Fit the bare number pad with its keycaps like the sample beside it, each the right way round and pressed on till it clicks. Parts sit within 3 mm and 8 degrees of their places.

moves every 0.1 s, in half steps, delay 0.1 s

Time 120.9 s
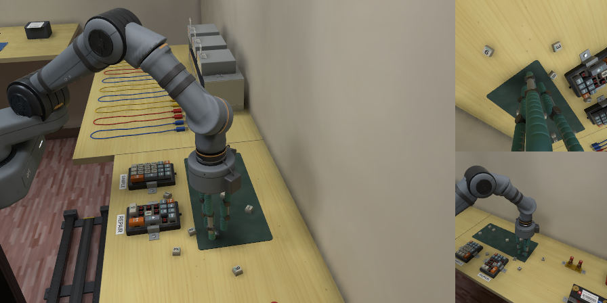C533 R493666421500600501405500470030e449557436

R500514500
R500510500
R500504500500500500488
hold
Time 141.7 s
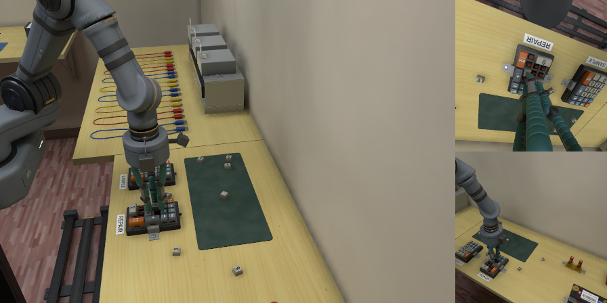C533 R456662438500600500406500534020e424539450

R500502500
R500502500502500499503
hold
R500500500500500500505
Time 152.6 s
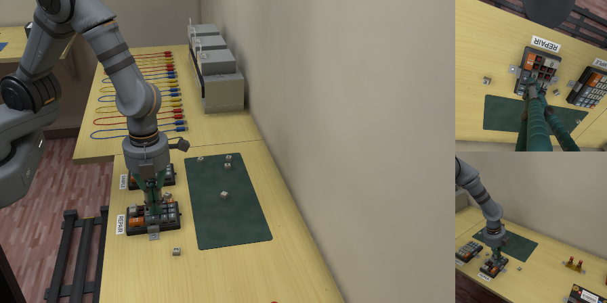C533 R457662434501600500406501534002e426540447

hold
R500520500
hold
hold
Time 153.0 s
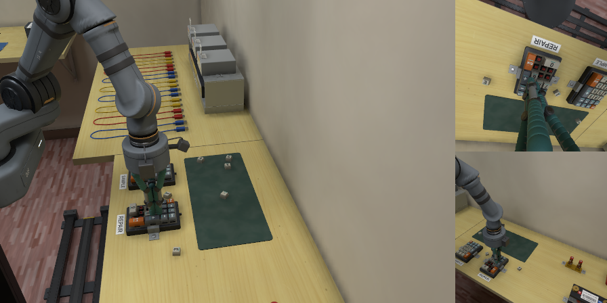C533 R457663434501600500406501534002e426540447

R500504500499500503497
R502488503499498503524
R507480519500492500500
R513480544501482497500
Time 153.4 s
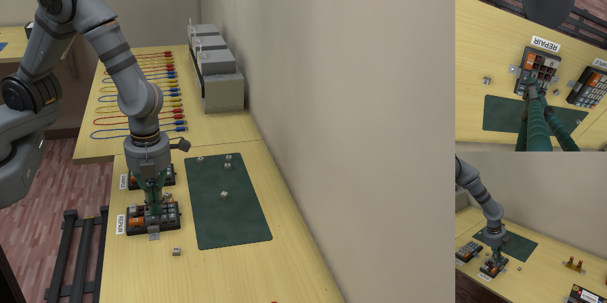C533 R457661435500600500406500533005e425539448

R525490577500468500500
R538498601500458500500
R543502613500456500500
R541500614500454500500
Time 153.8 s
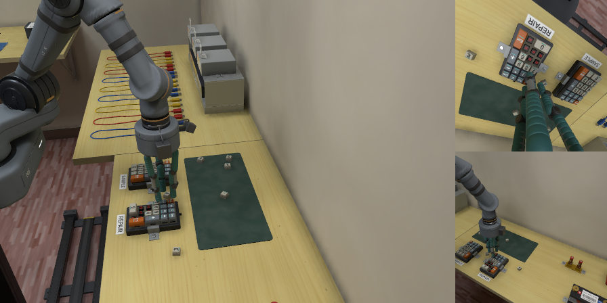C533 R463659453500600500400500508030e427540460

R540500612502454499500e513522562
R540502612502454499500
R541508614502454499500
R542514611502456499500
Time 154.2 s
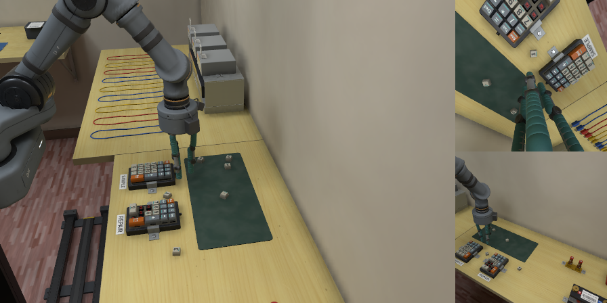C533 R472659478500600499404499473030e431546475

R539520599502460499500
R532522584502466499500
R521518555502476499500
R512510530503486498500
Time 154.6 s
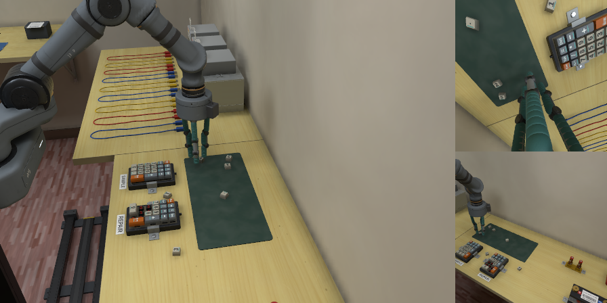C533 R479664499499600499415499447030e437553485

R507504512
hold
hold
hold
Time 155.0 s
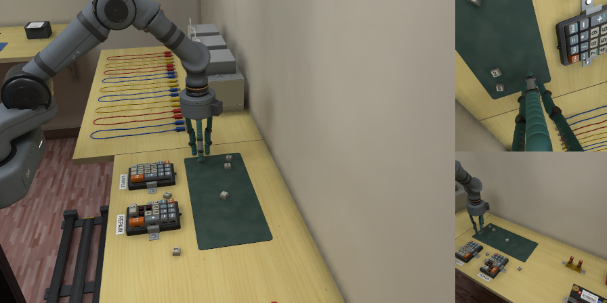C533 R480665501500600500418500443030e437554485

R498506501500500500500
R498512501
R500516500
R500514500
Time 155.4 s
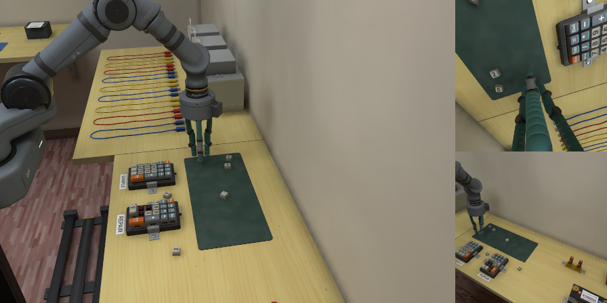C533 R480666501500600500418500443030e438555486

R499510498
R500504500500500500488
R500502500
hold
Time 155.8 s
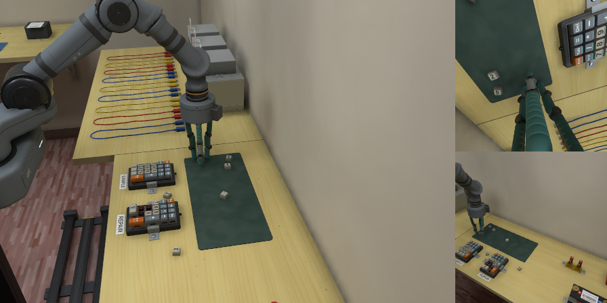C533 R480668501500600500418500443026e438556486

hold
hold
hold
R500496500500500500497
R500482500500500500497
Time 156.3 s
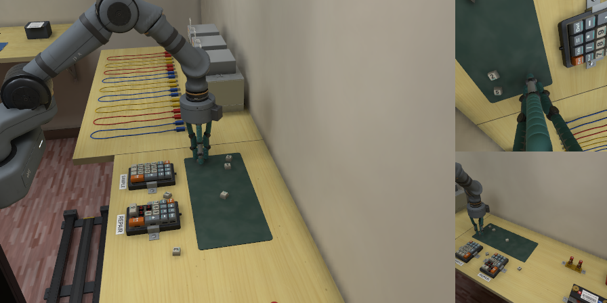C533 R480668501500600500418500443020e438556486

R498466497500500500497
R491456482500508500497
R480456461500518500500
R465470433500530500500
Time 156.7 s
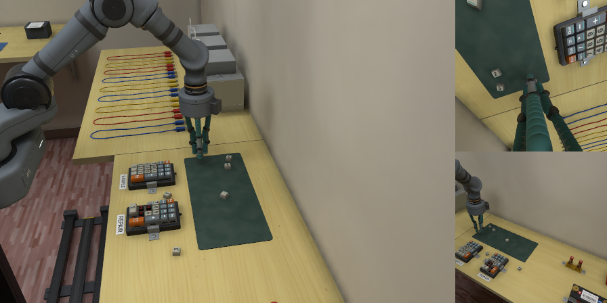C533 R479660498500600500415501447020e433549482

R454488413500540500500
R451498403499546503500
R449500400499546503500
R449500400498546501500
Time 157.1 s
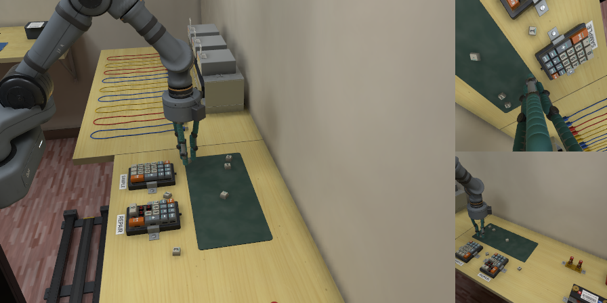C533 R469658479500600501403501475020e426541471

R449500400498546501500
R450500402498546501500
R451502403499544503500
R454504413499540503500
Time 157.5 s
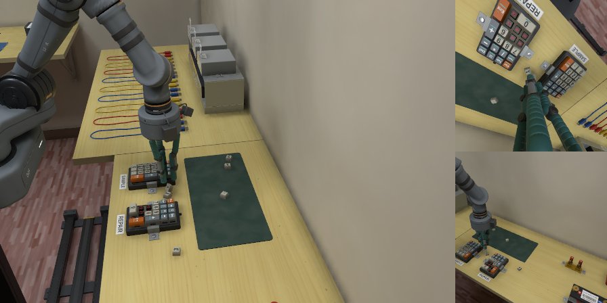C533 R458658457501600501400501510018e421537460

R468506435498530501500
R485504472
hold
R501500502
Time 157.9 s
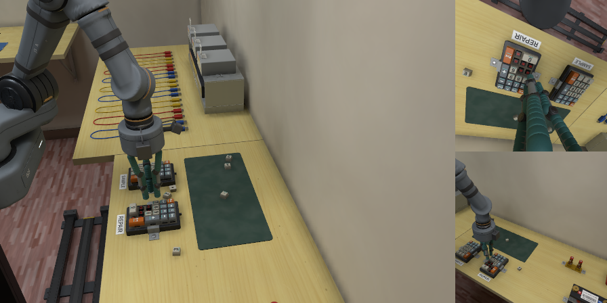C533 R452658446501600501404500527018e419536455

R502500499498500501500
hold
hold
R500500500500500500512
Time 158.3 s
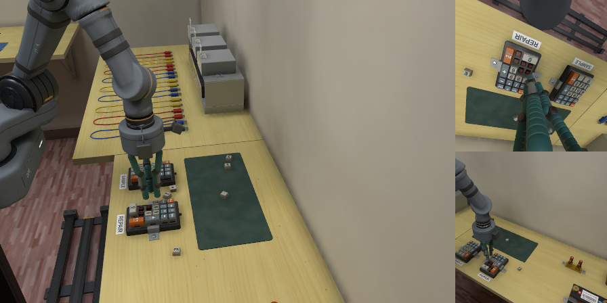C533 R452658446500600500404500527018e420536455

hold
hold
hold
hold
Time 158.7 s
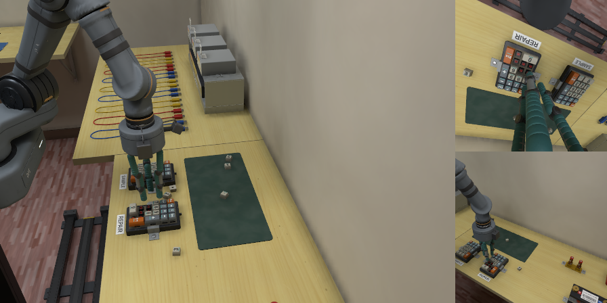C533 R452658446500600500404500527030e420536455

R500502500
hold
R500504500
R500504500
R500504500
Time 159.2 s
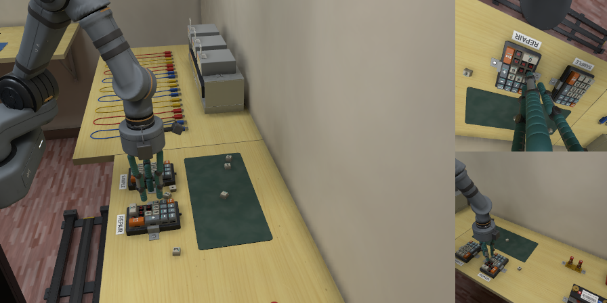C533 R452659446500600500404500527030e420537455

R500506500
R500506500
R500506500
R500506500
